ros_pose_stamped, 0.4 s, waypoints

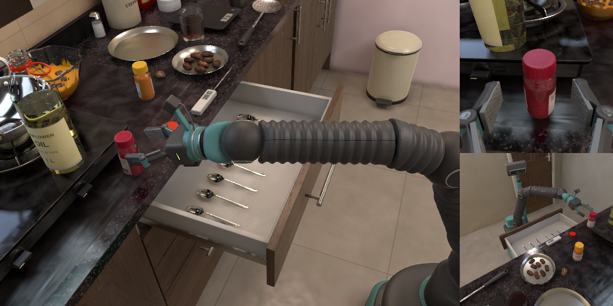R 792 236 230, 96 9 -26, 9 -100 0, 72. Camera 335 710 778, 34 -64 -68, -91 -41 -7
pose: {position: {x: 0.7925, y: 0.2360, z: 0.2302}, orientation: {x: -0.794, y: -0.037, z: -0.606, w: 0.027}}
gripper: {position: 0.0717}

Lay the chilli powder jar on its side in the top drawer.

pose: {position: {x: 0.8326, y: 0.2361, z: 0.1985}, orientation: {x: -0.794, y: -0.039, z: -0.607, w: 0.026}}
gripper: {position: 0.0317}
